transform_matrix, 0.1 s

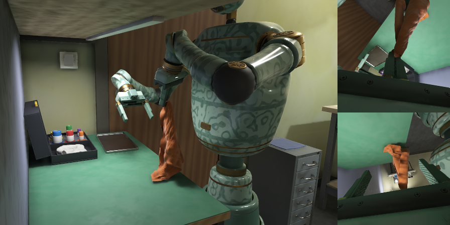R 344 -194 176, -6 74 -66, -100 -8 0, 108. L 326 -21 262, 2 -38 -92, 89 42 -16, 2. Base. Camera 764 761 404, -50 -85 -19, -86 50 3
right matrix: 0.056 -0.996 -0.062 0.344 -0.662 -0.084 0.745 -0.194 -0.747 0.000 -0.664 0.176; gripper: 0.108
left matrix: -0.451 0.893 0.015 0.326 0.822 0.421 -0.383 -0.021 -0.348 -0.160 -0.924 0.262; gripper: 0.002
base: 0.000 0.000 0.000

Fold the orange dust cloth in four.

left matrix: -0.449 0.893 0.014 0.326 0.823 0.420 -0.384 -0.021 -0.349 -0.161 -0.923 0.262; gripper: 0.000
